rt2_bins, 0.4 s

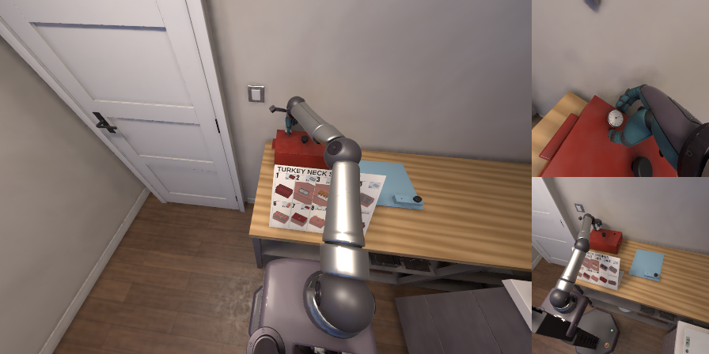R 833 146 167, 0 0 -100, 100 2 0, 48, tips 15 15 125, 24 79 125, 6 78 125, -10 40 65, -21 39 59. Base. Camera 18 164 792, 60 8 -80, 13 -99 0

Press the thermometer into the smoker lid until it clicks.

0 128 128 130 128 128 128 131 128 131 129 128 125 128 129 126 128 128 128 128 128 128 128 128 128 128
